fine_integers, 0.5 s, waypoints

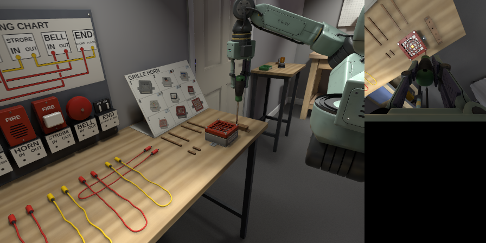R 605 -127 237, 0 0 -100, -37 -93 0, 31. Base. Camera 131 483 449, 73 -52 -44, -60 -80 -6
60520,-12747,23750,30838,-5922,31,3088,0,0,0

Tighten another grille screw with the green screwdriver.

60209,-12650,23785,28953,12176,50,2185,11,-29,-2
